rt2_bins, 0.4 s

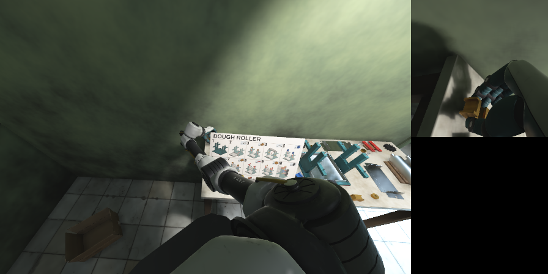R 545 -416 34, -32 -31 -89, 65 -76 3, 19, tips 14 28 126, 21 62 127, 3 63 127, -12 74 121, -27 76 109. Base. Head -34 47. Camera 59 -49 720, 56 -38 -73, -56 -83 0

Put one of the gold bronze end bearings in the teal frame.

0 130 147 164 137 128 179 245 128 134 126 128 128 128 128 128 128 128 128 128 128 128 128 128 128 128 128 128
